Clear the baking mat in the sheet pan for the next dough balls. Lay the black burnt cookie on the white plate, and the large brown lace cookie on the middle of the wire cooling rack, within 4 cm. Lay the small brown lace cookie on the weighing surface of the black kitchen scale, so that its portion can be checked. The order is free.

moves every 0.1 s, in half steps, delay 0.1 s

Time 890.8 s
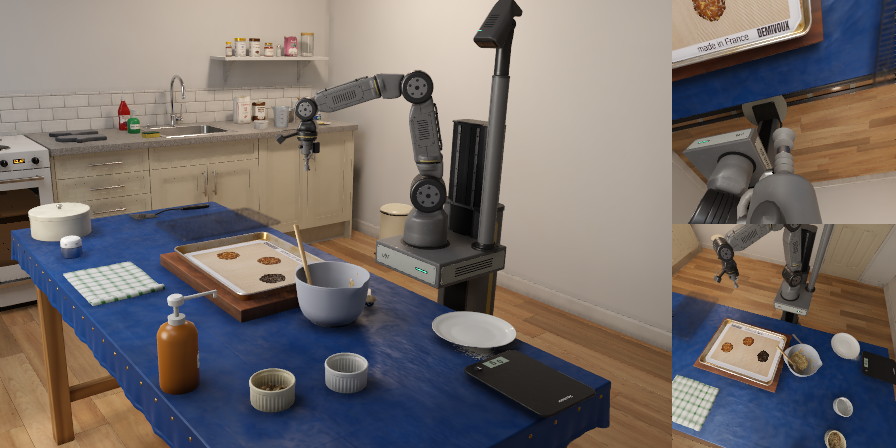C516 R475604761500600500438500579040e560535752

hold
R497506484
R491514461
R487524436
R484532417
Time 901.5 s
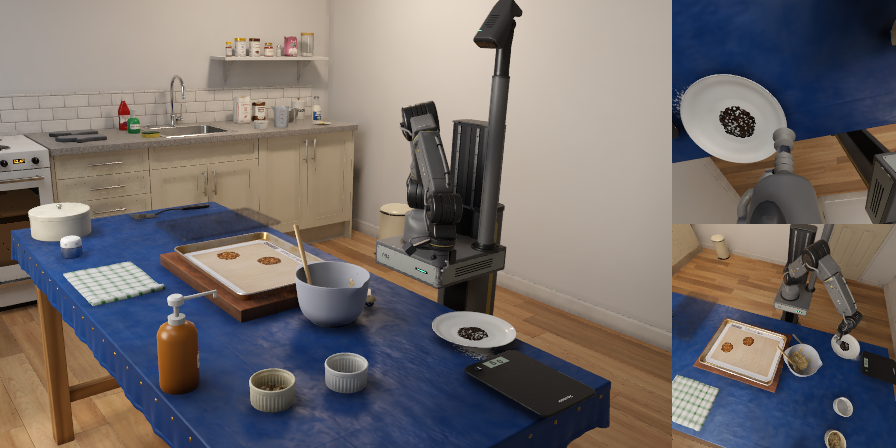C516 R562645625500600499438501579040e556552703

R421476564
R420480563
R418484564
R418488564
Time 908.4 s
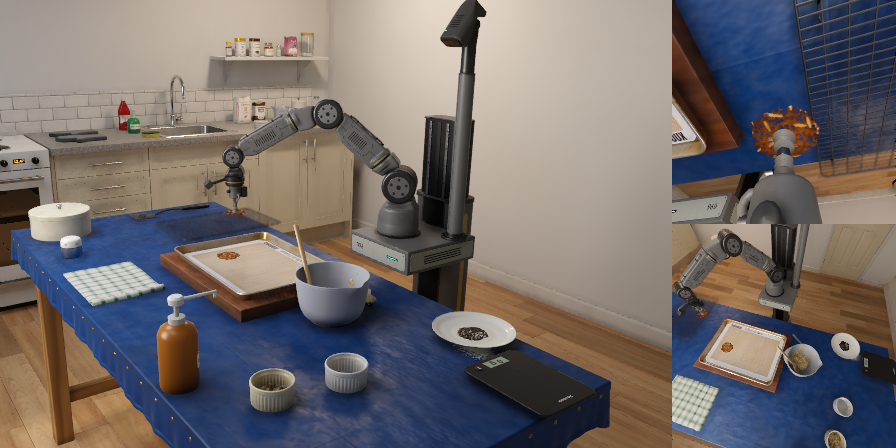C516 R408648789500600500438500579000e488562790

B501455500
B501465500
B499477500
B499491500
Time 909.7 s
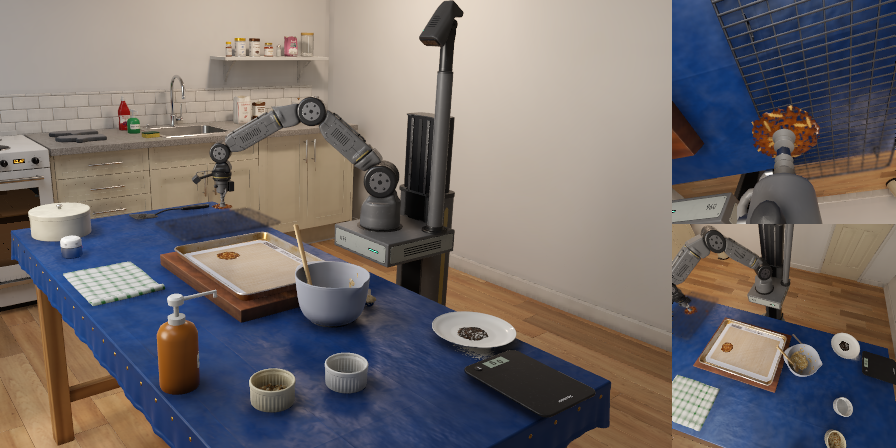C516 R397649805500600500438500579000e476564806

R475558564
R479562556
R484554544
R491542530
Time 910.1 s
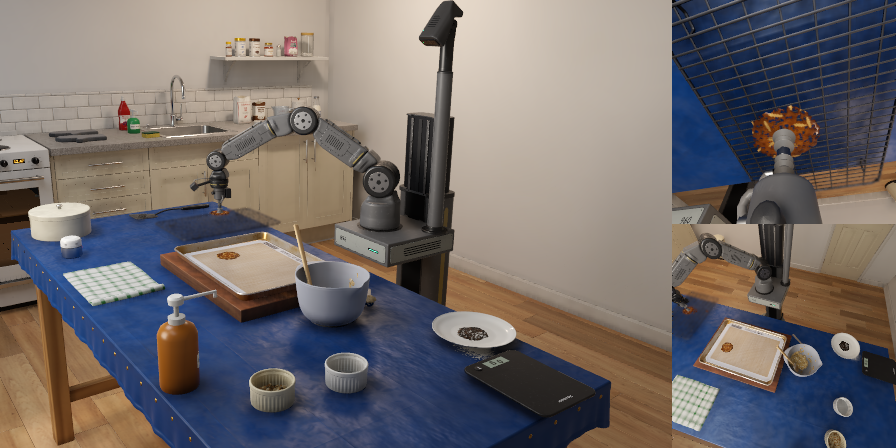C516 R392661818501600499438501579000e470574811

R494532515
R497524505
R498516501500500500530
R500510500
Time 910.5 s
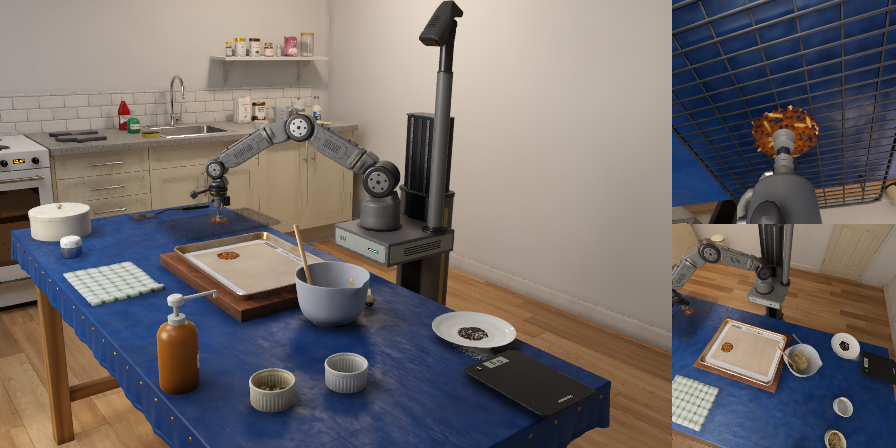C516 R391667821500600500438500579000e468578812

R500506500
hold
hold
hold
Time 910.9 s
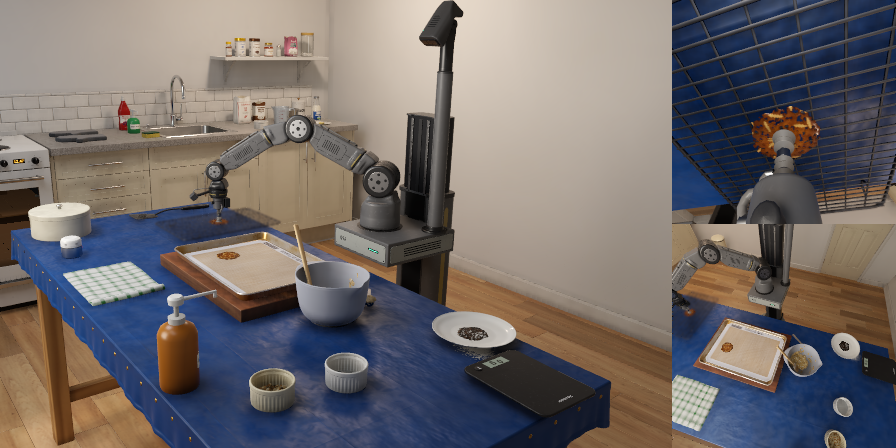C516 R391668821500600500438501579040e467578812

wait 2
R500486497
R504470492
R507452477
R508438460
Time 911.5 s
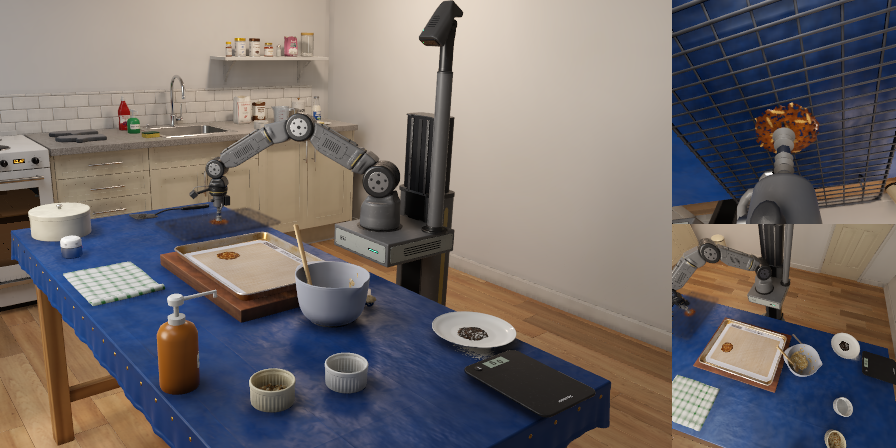C516 R391664820500600499438501579040e470574811

R515436439
R519438422
R522448413
R522458407
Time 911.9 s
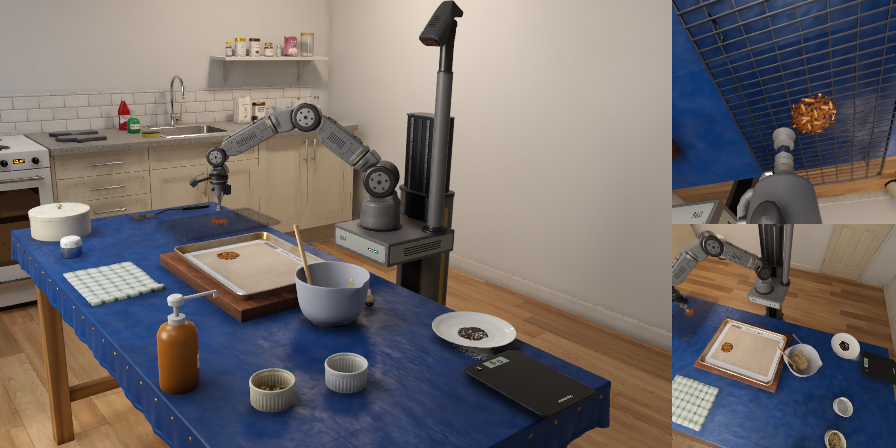C516 R395650805500600500438500579040e476564803

R524466403
R526474402
R524480400
R523484399
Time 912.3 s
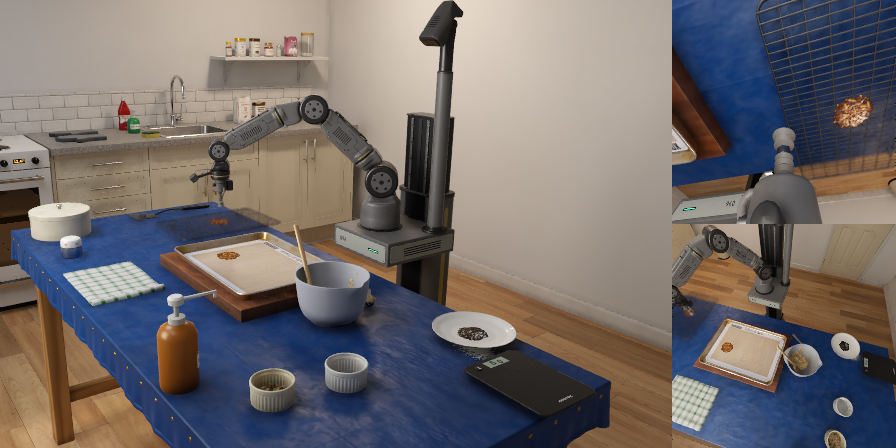C516 R401643784500600500438500579040e480558794

R525488397
R526490399
R526494399
R526496396
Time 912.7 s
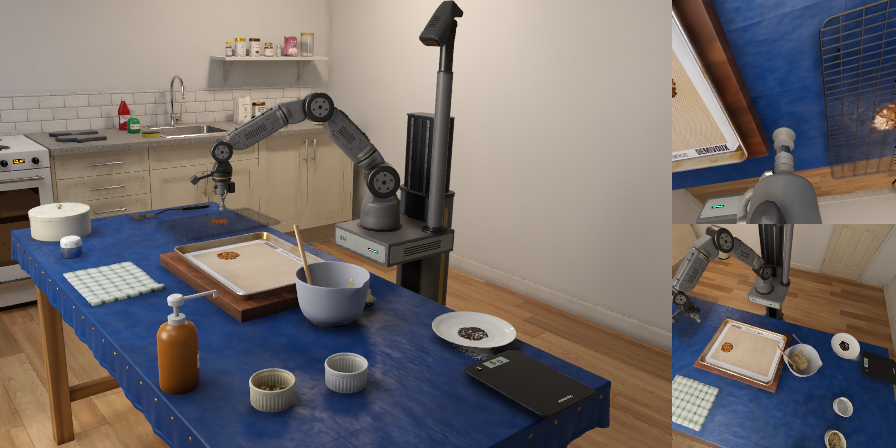C516 R407640761500600500438500579040e483557785

R525498397
R525500397
R525502397
R526504399
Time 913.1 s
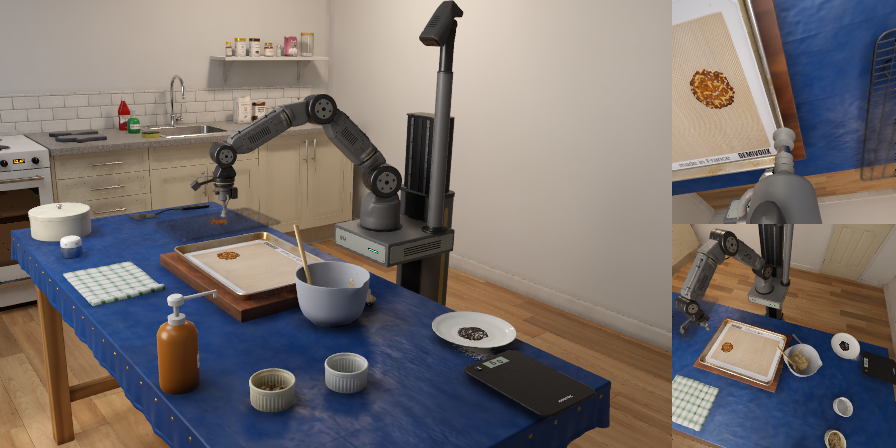C516 R413640738500600500438501579040e484558775

R526508402
R524514409e493524462
R515524433
R508530462
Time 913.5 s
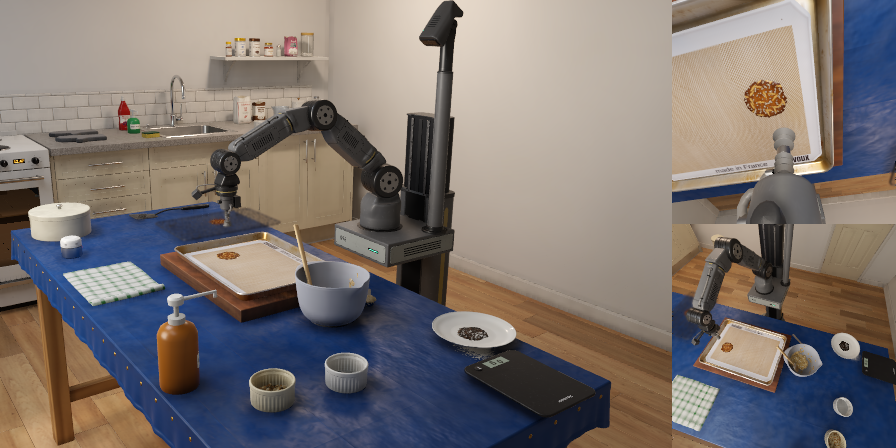C516 R418642717501600500438501579040e483563766

R503520485
R500506497
hold
hold
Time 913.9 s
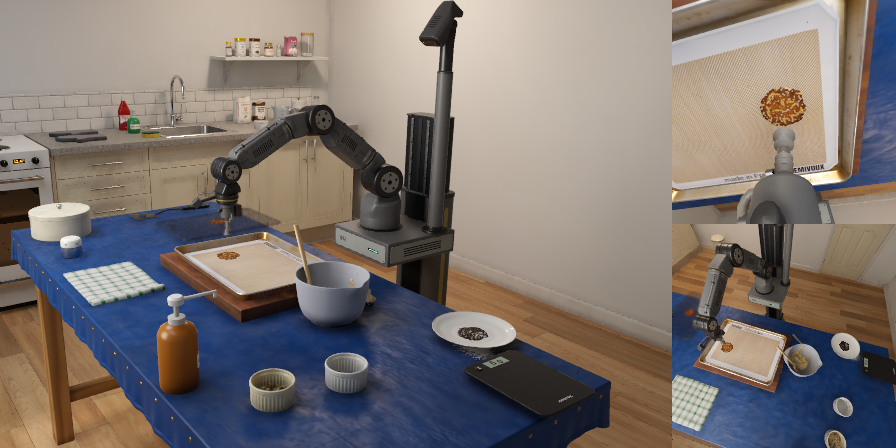C516 R419646714500600500438501579040e482565765

R502522499
R500546497
R500558497
R500556500
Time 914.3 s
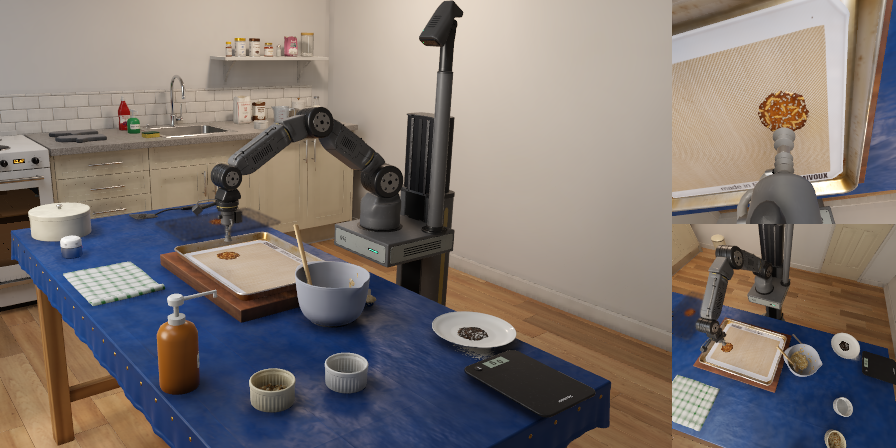C516 R419654713501600500438501579040e480568764

R500544500
R500534500500500500460
R500524500
R500516500
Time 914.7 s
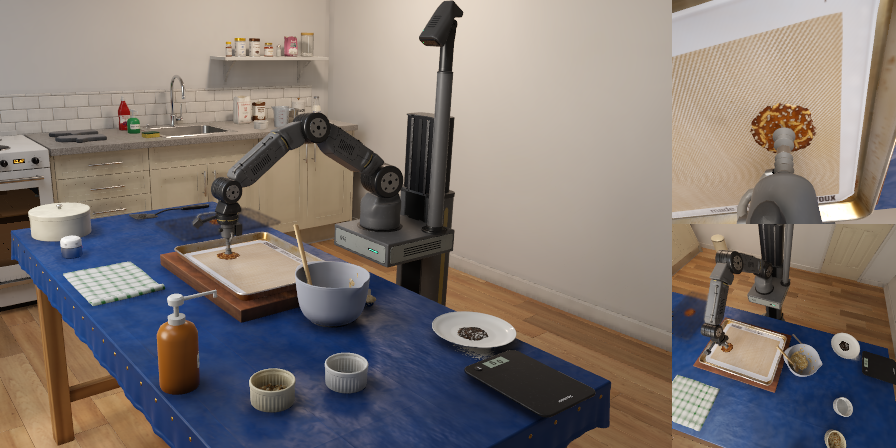C516 R419662713501600500438501579040e478571762

R502508499
hold
hold
hold
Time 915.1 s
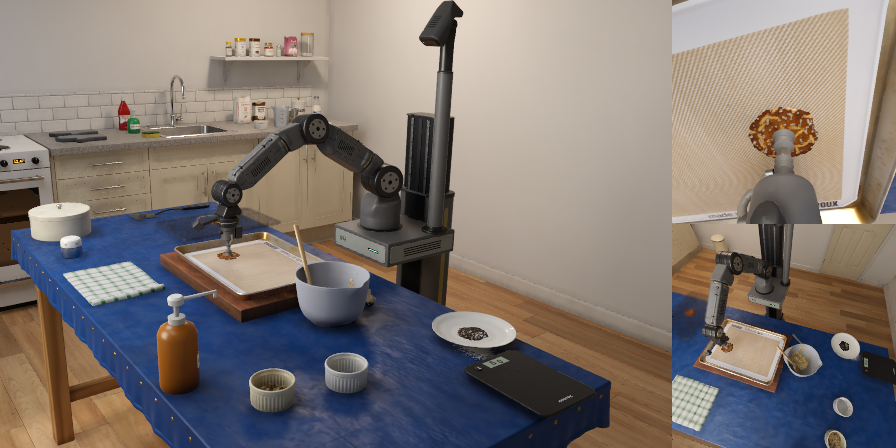C516 R419663713501600500438501579000e478572762

hold
R502484499
R507468497
R528450490
R549440481
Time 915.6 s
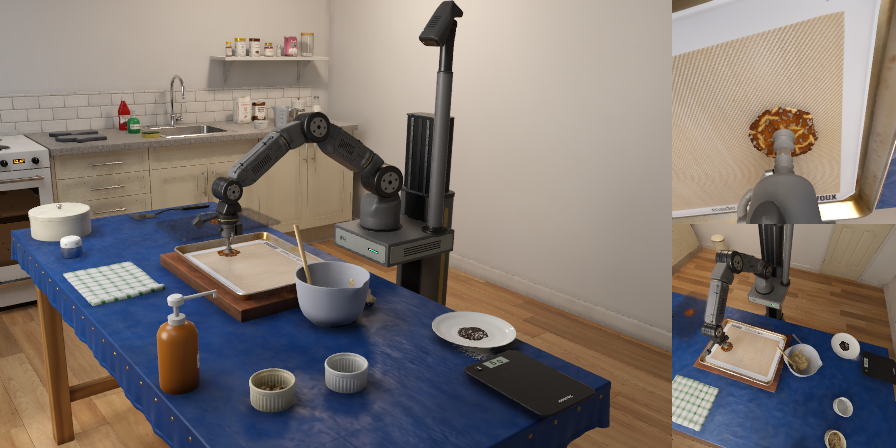C516 R421659713501600500438501579000e481567763

R569440474
R584446470
R593452466
R595456464500500500500
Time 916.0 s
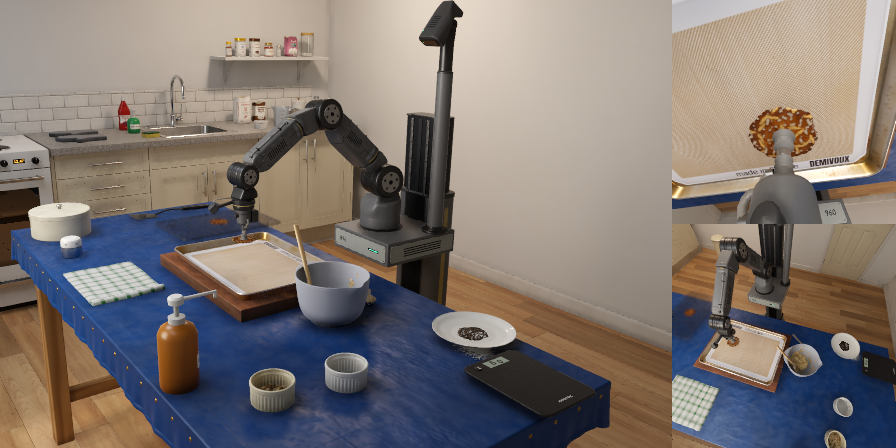C516 R437646707500600499438501579000e493556763

R595458464
R595458464
R593458466
R587460468
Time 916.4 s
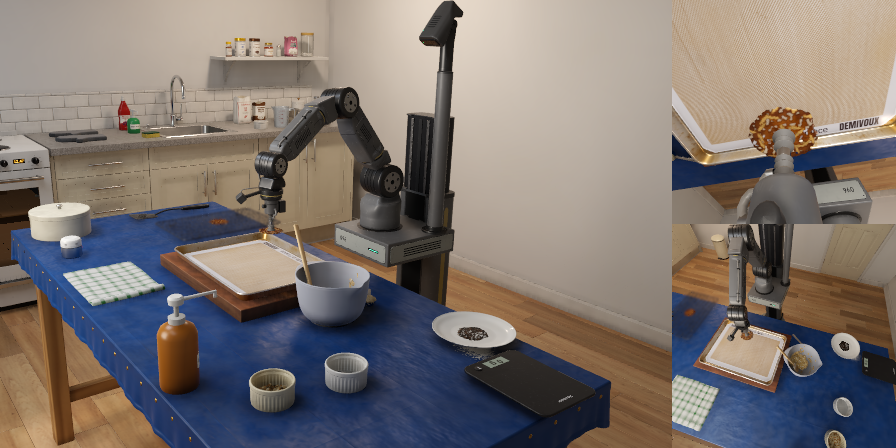C516 R459636699500600499438500579000e505548764

R571470473
R550480482
R525488490
hold
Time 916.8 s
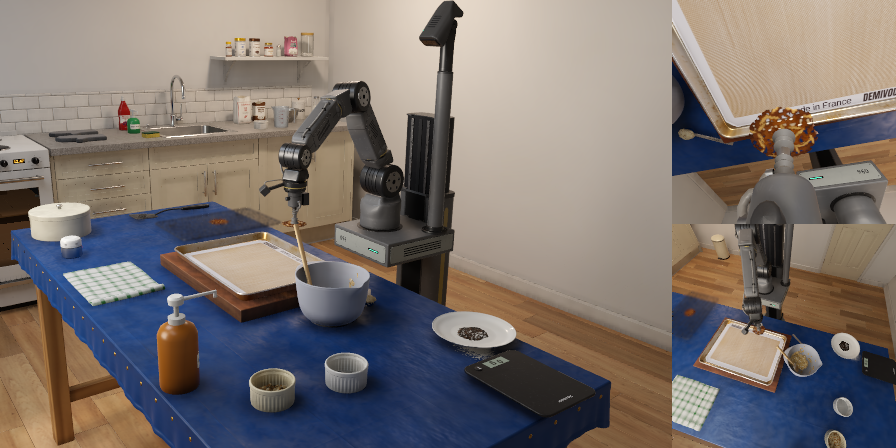C516 R473630694500600500438500579000e511545765

hold
hold
B500501500
B500504500
B500509500
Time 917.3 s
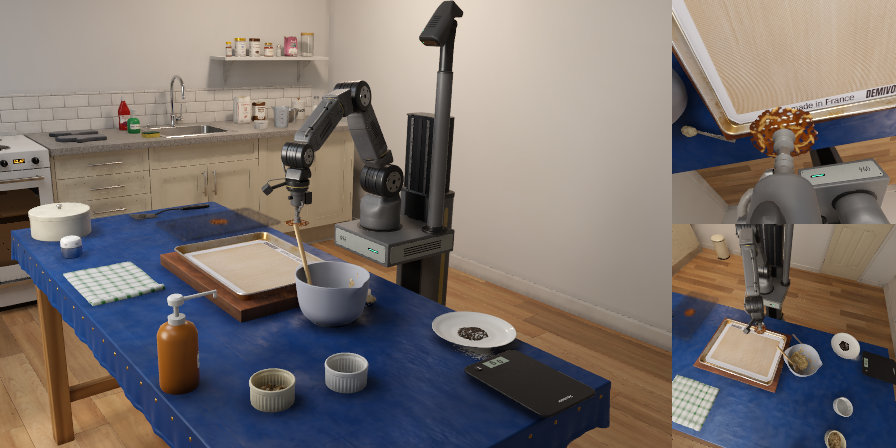C516 R473630694500600499438501579000e511545764

B500516500
B500523500
B500529500
B500535500
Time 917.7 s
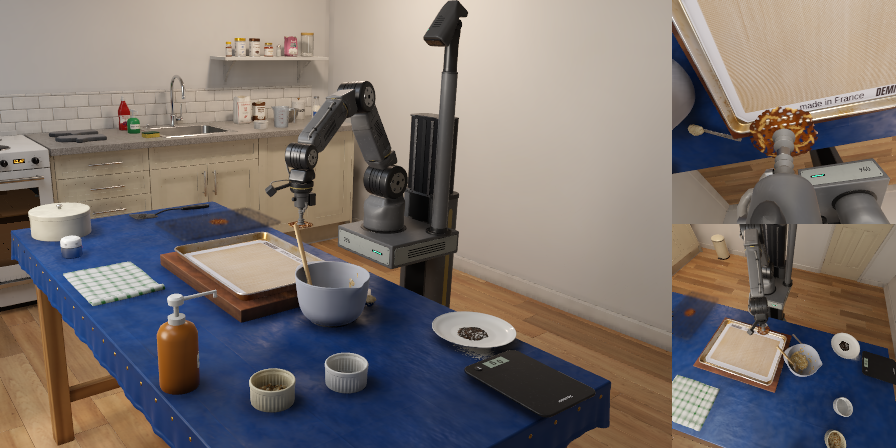C516 R478630687500600499438501579000e517545757

B500541500
B500546500
B500550500
B500555500
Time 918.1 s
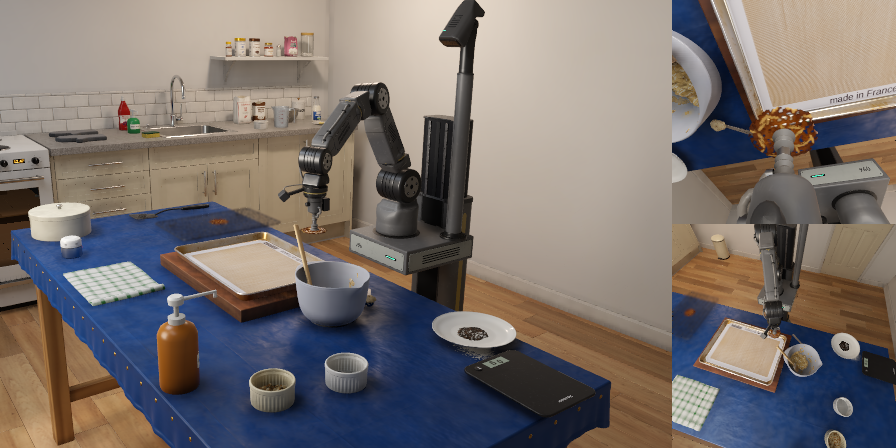C516 R490630672500600499438501579000e529545741

B500559500
B500562500
B499565500
B499567500
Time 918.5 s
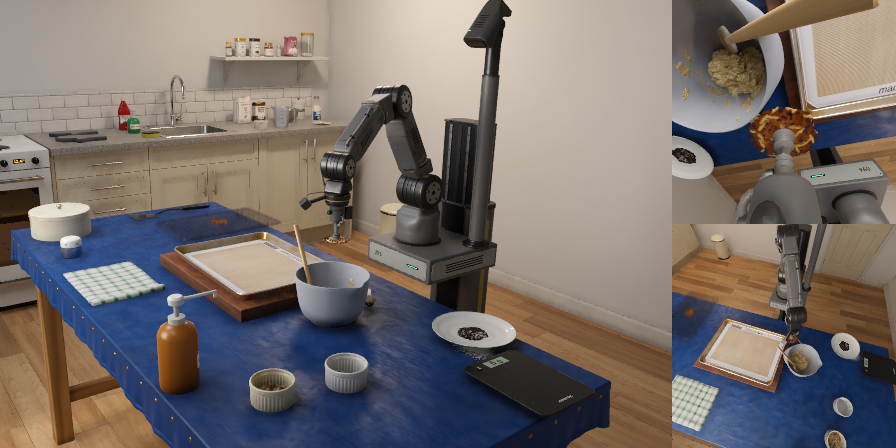C516 R506630651500600499438501579000e547545719

B500569500
B500570500
B500571501
B500571501
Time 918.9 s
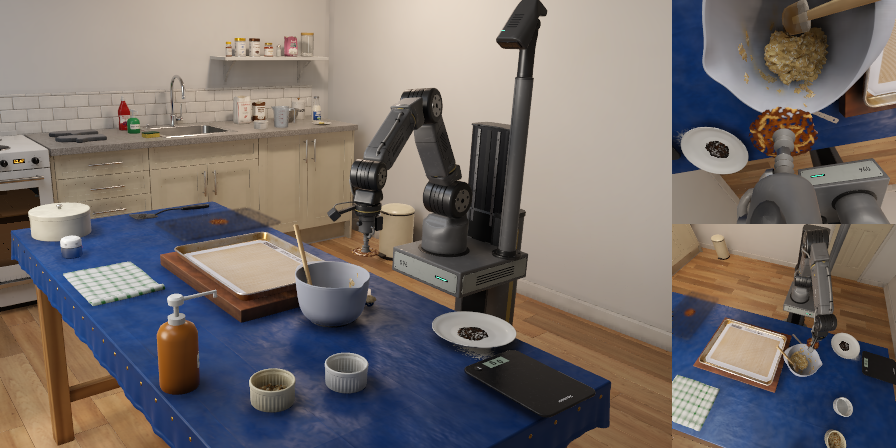C516 R526630627500600500438501579000e566545694

B500570500
B499568500
B499566500
B501564500
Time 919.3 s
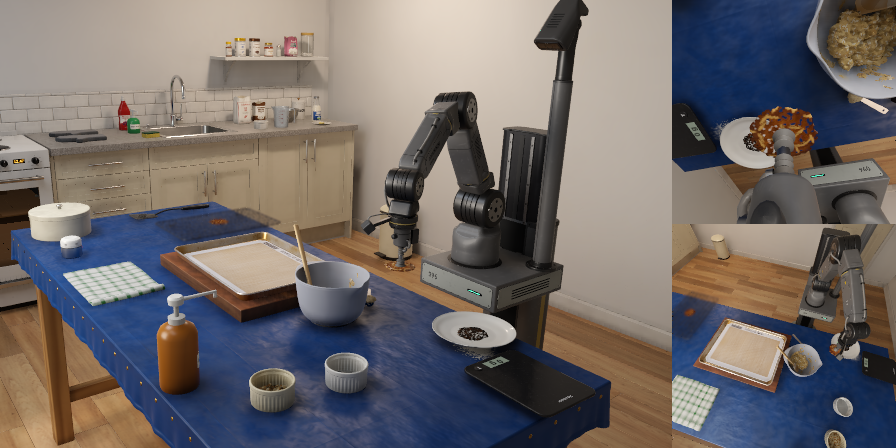C516 R545630602500600500438500579000e585545670

B500561500
B499557500
B500553500
B500549500
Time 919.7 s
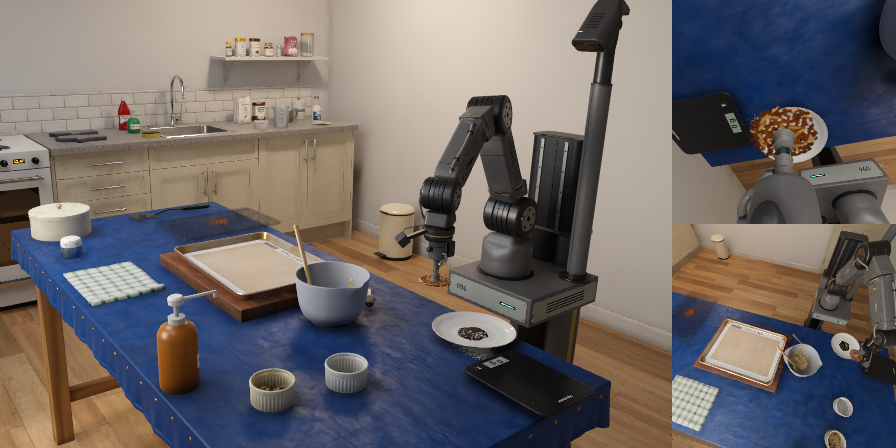C516 R562630581500600499438500579000e601545650

B500544500
B500538500
B500532500
B500526500
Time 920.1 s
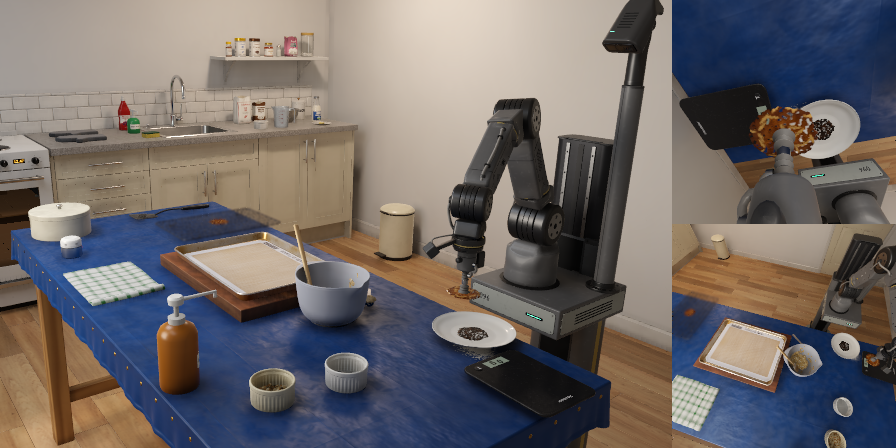C516 R573630566500600500438500579000e612545636

B500520500
B500514500
B500507500
hold
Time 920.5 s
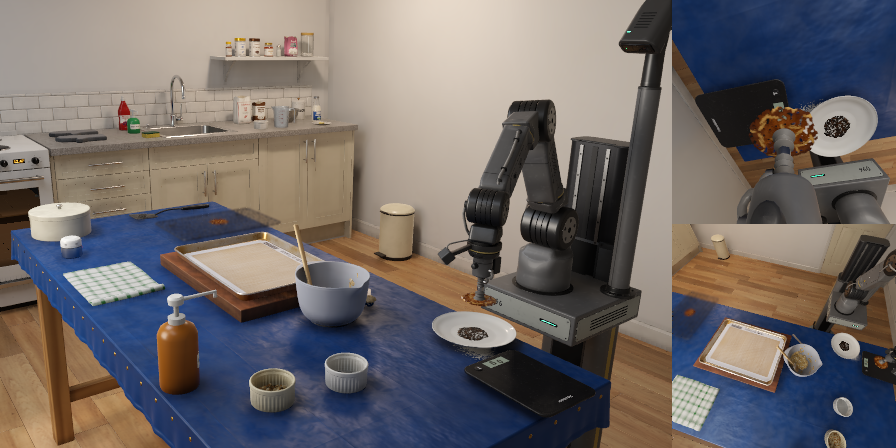C516 R578630560500600500438500579000e616545631

hold
hold
hold
R515516490
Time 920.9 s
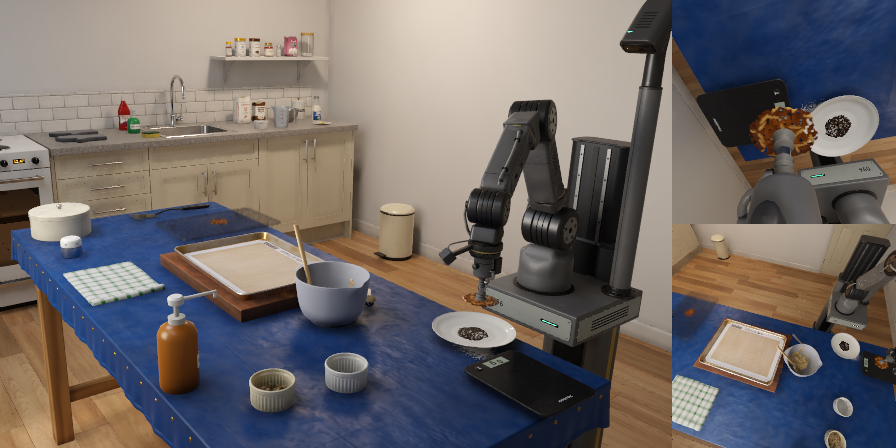C516 R578630560500600499438501579000e616545631

R530534480
R544552472
R555562466
R561566464
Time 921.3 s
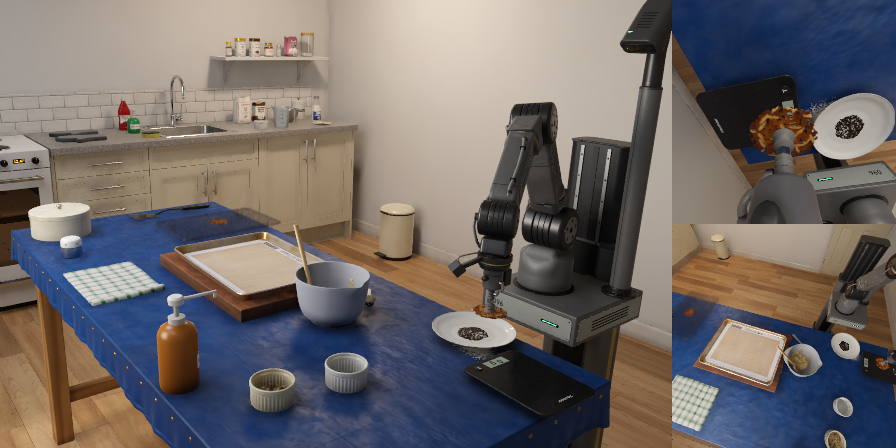C516 R586639555500600500438500579000e616548625

R562566462
R559566462
R556566465
R543562473
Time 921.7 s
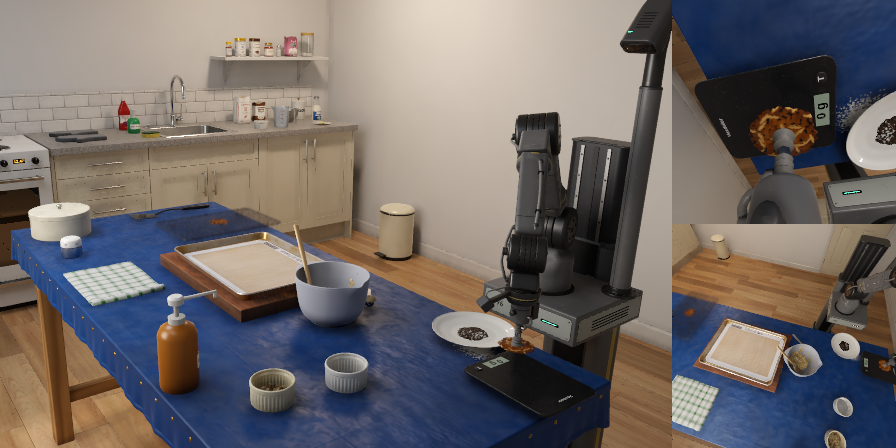C516 R600654547500600500438500579000e617554615

R527556483
R514544491
R507532497
R504522499
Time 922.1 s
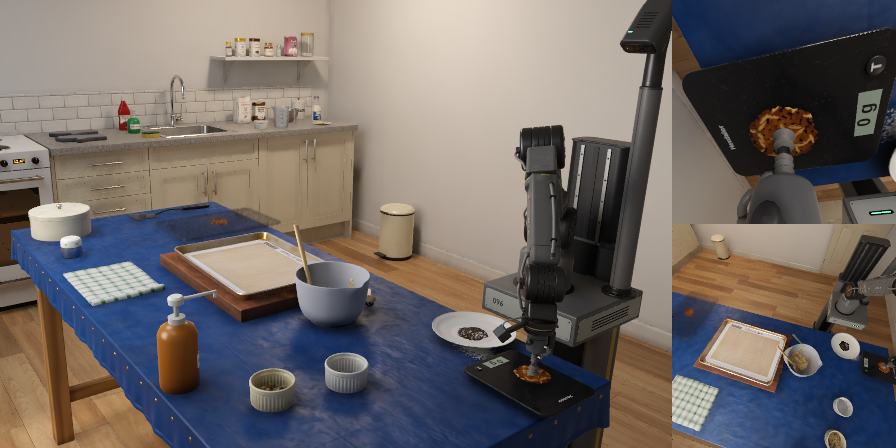C516 R605665544500600500438500579000e617559609

R500516500500500500530
R498510501
R500506500
hold
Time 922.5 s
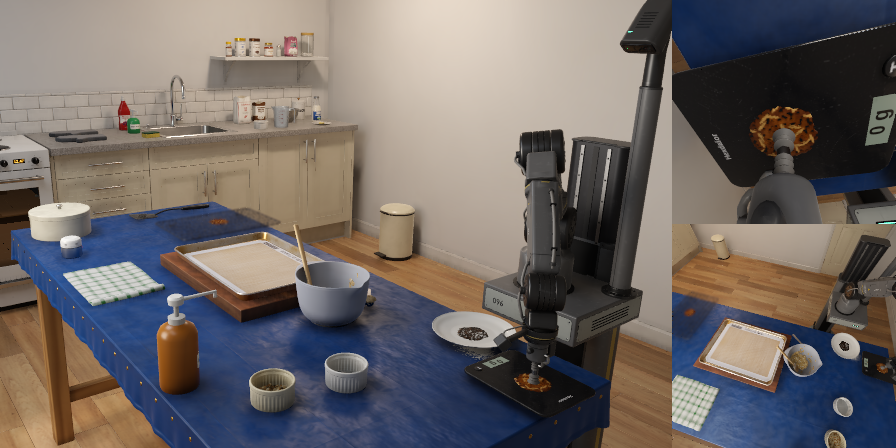C516 R605668543500600500438500579040e617560608

hold
hold
hold
hold
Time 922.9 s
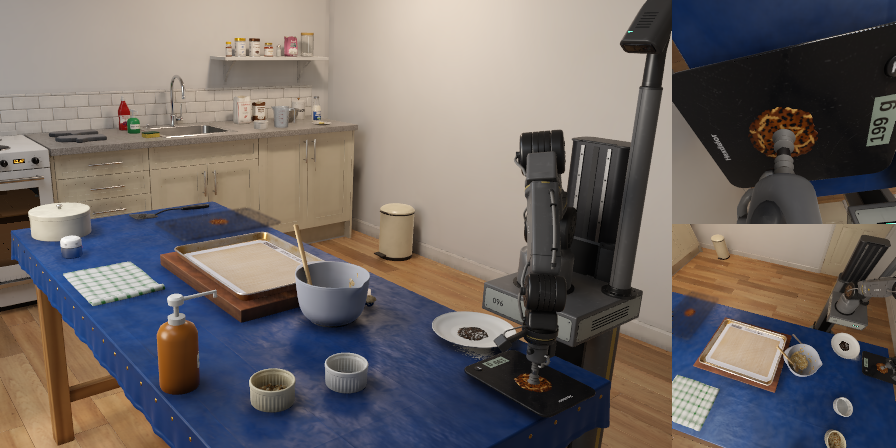C516 R605668543500600500438500579040e617560608

R498488501
R500472503
R503454510
R508440519
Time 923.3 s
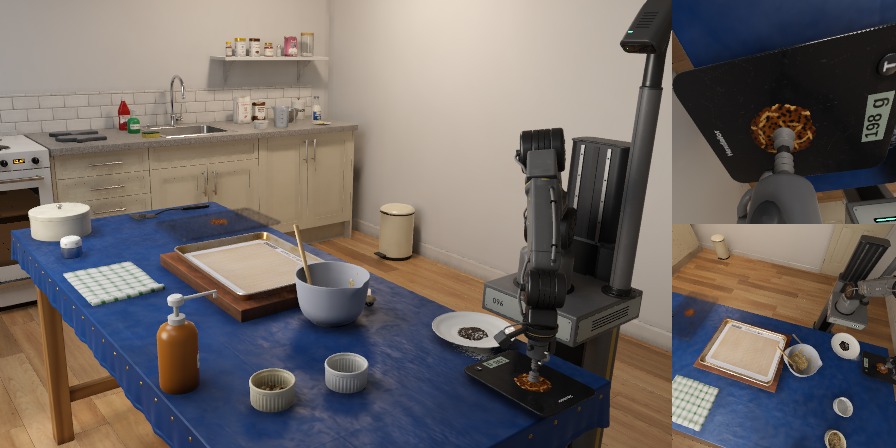C516 R605664544500600500438500579040e618557611

R511428530
R513422541
R514420545
R514426540
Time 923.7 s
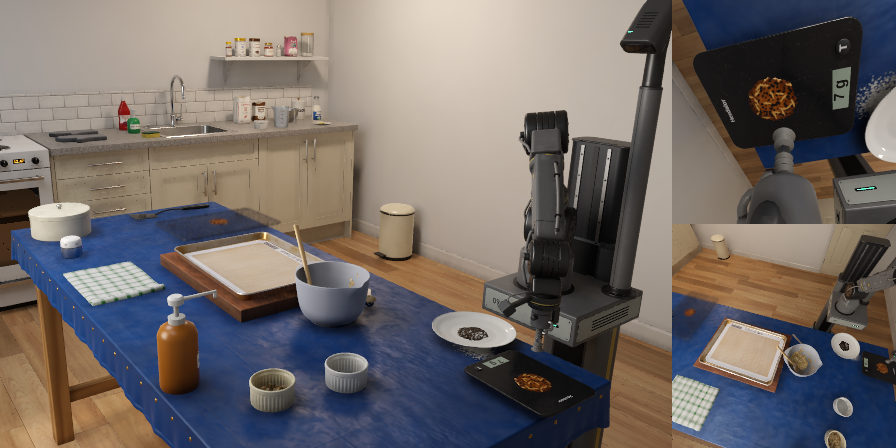C516 R608648552500600499438501579040e623546624

R511442530
R506460521
R503480510
hold
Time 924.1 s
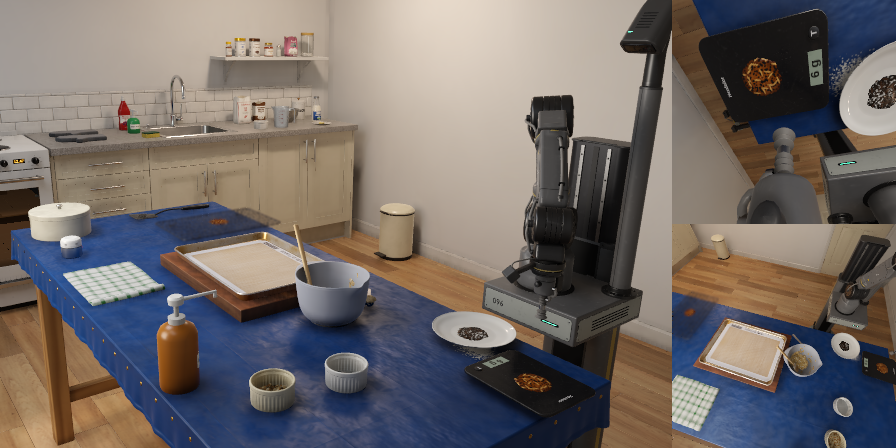C516 R610636558500600499438501579040e627542631

R500500500
hold
hold
hold
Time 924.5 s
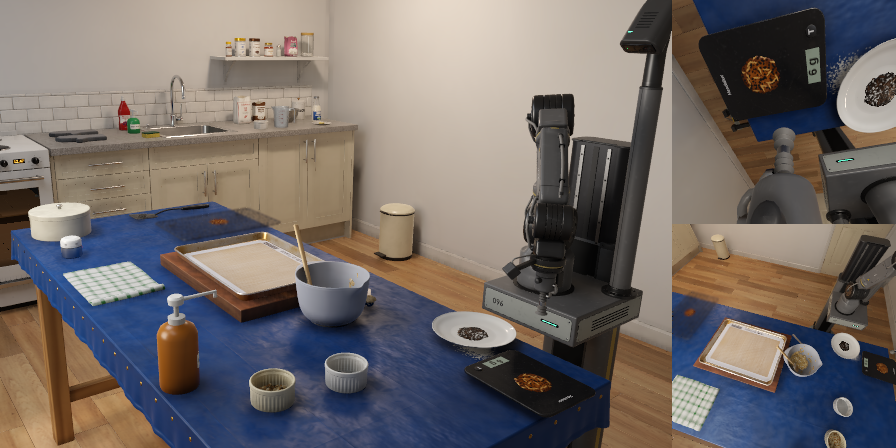C516 R610636558500600500438500579040e627542631

hold
hold
hold
hold
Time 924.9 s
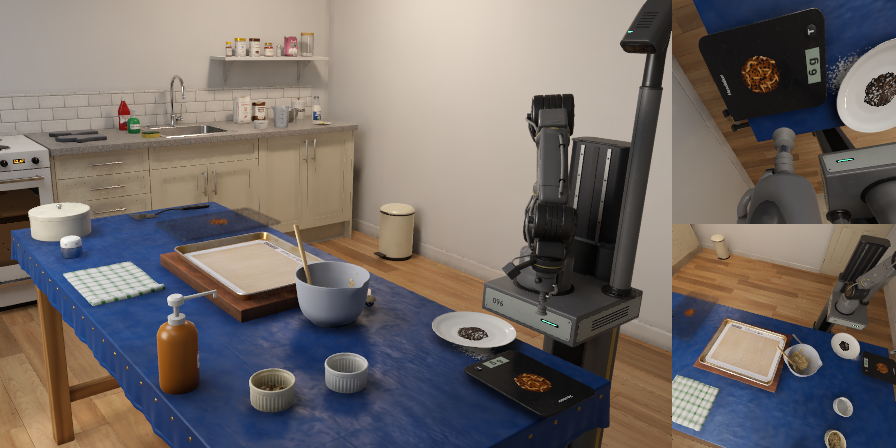C516 R610636558500600500438500579040e627542631

done
